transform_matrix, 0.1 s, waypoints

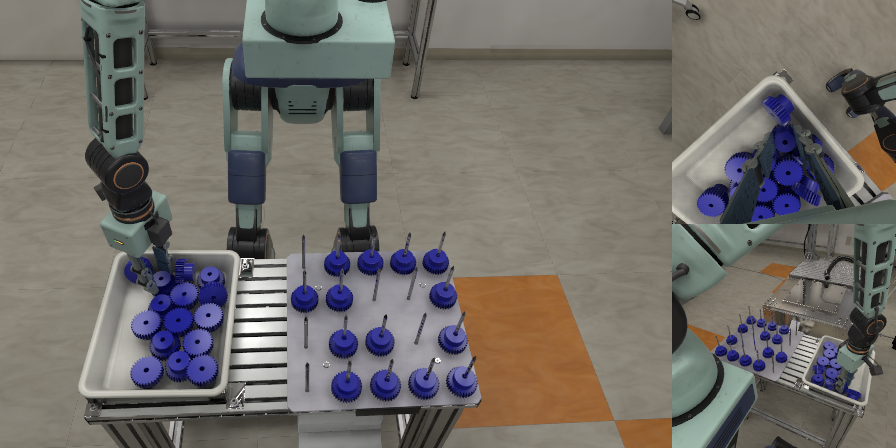R 378 -268 44, -1 -1 -100, -90 44 0, 33. Base. Camera 958 -6 871, -64 6 -76, 5 100 4
matrix: -0.443 -0.897 -0.009 0.378 -0.897 0.443 -0.008 -0.268 0.011 0.004 -1.000 0.044; gripper: 0.033
base: 0.000 0.000 0.000

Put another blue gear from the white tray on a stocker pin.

matrix: -0.433 -0.901 -0.015 0.399 -0.901 0.433 -0.017 -0.249 0.022 0.006 -1.000 0.102; gripper: 0.024
base: 0.000 0.000 -0.001
